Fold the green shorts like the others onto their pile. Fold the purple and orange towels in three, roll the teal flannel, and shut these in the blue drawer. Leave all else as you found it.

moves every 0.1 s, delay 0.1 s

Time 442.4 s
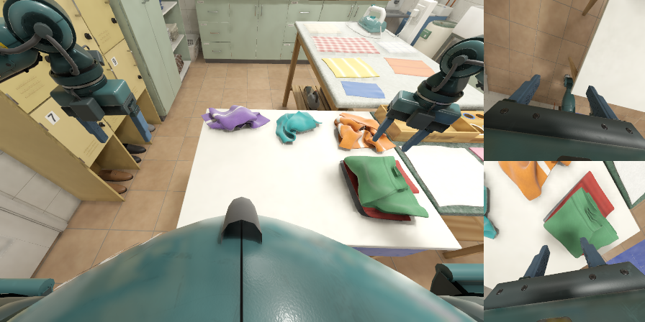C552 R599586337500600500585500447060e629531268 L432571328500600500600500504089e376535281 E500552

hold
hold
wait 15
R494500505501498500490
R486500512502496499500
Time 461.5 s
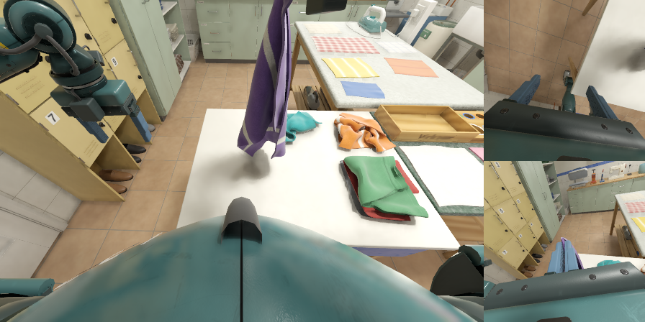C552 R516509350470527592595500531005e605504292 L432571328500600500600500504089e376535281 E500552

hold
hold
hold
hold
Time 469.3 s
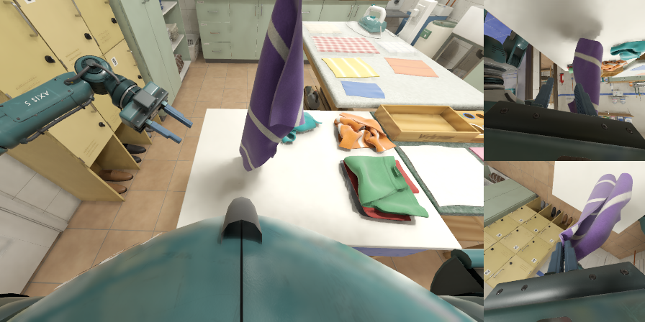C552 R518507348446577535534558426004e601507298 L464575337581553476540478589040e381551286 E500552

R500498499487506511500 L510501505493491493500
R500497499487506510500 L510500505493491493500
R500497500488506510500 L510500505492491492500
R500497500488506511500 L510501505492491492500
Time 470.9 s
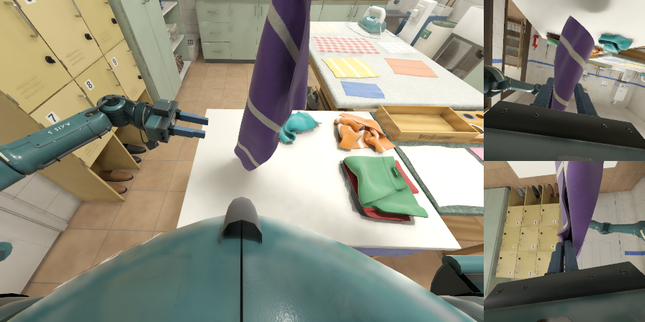C552 R518504347422561516496521402004e605515298 L476576343597522497504500600040e382560282 E500552

hold
hold
hold
hold
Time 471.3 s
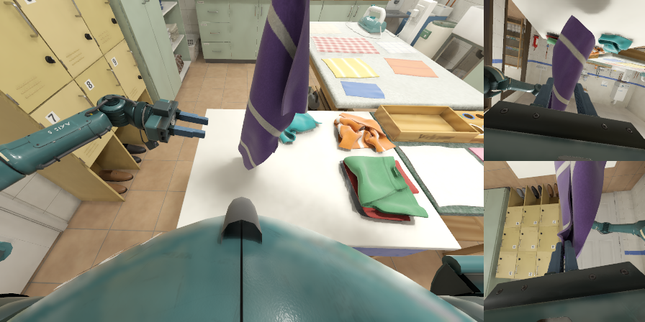C552 R518504347422561515496520402004e605515298 L476576343597522497504500600040e382560282 E500552

hold
hold
hold
hold
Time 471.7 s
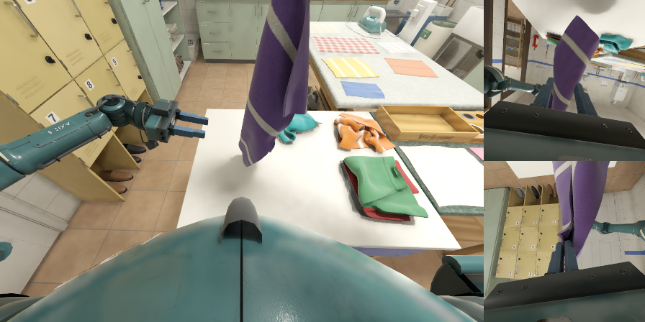C552 R518504347422561515496520402004e605515298 L476576343597522497504500600040e382560282 E500552

hold
hold
hold
hold
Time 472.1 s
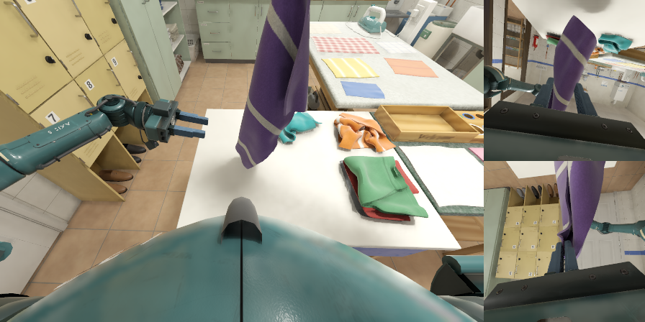C552 R518504347422561515496520402004e605515298 L476576343597522497504500600040e382560282 E500552

hold
hold
hold
hold
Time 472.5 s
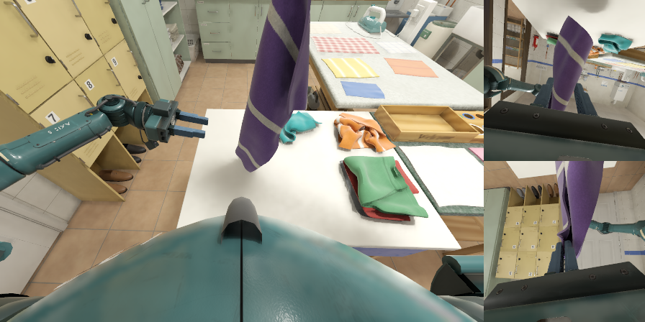C552 R518504347422561515496520402004e605515298 L476576343597522497504500600040e382560282 E500552

hold
hold
hold
hold
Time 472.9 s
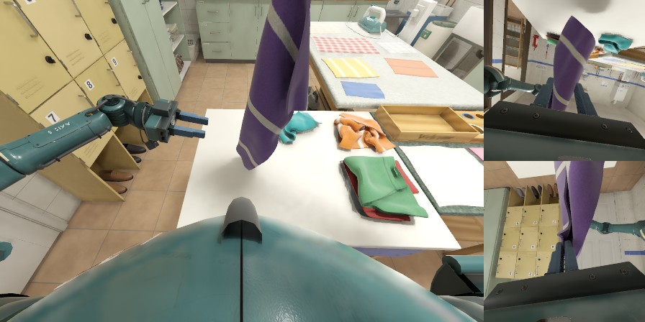C552 R518504347422561515496520402004e605515298 L476576343597522497504500600040e382560282 E500552

hold
hold
hold
hold
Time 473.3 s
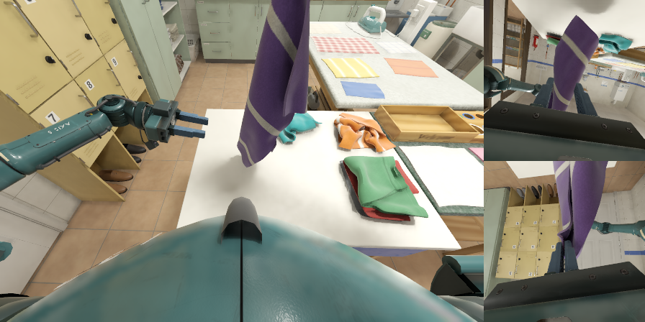C552 R518504347422561515496520402004e605515298 L476576343597522497504500600040e382560282 E500552

hold
hold
hold
hold
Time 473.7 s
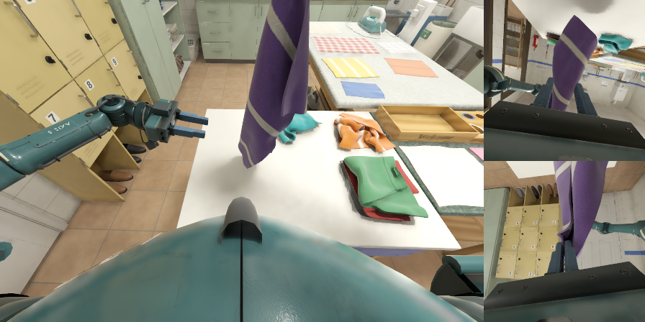C552 R518504347422561515496520402004e605515298 L476576343597522497504500600040e382560282 E500552

hold
hold
hold
hold
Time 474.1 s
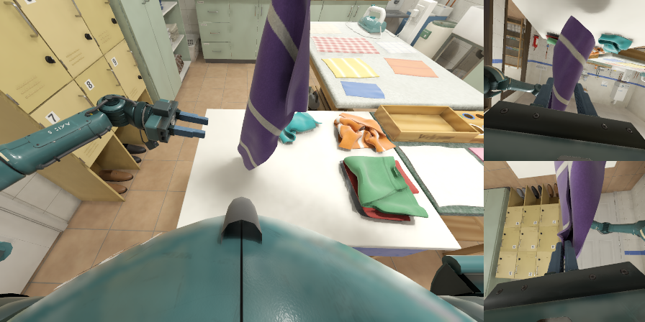C552 R518504347422561515496520402004e605515298 L476576343597522497504500600040e382560282 E500552

hold
hold
hold
hold
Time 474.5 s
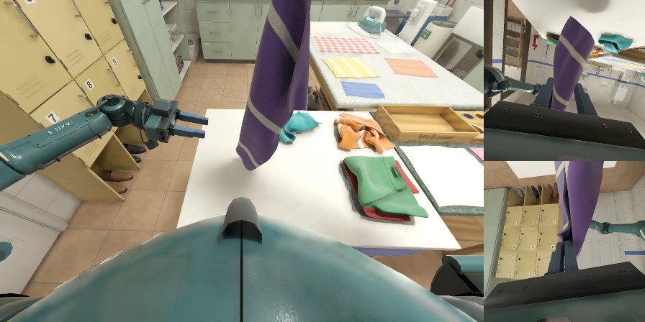C552 R518504347422561515496520402004e605515298 L476576343597522497504500600040e382560282 E500552

hold
hold
hold
hold
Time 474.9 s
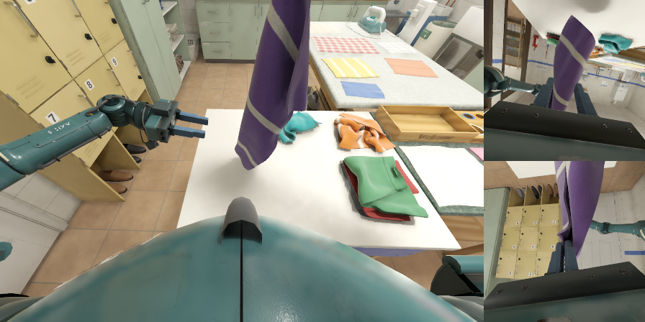C552 R518504347422561515496520402004e605515298 L476576343597522497504500600040e382560282 E500552

hold
hold
hold
hold
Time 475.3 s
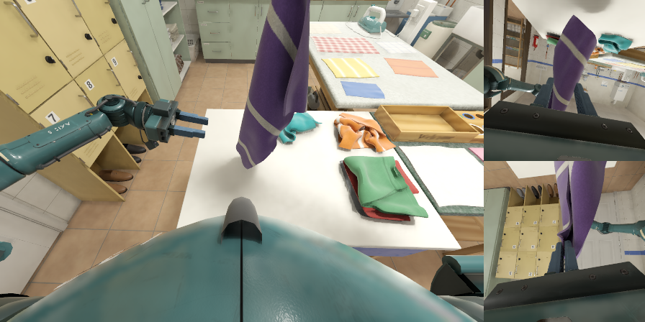C552 R518504347422561515496520402004e605515298 L476576343597522497504500600040e382560282 E500552

hold
hold
hold
hold
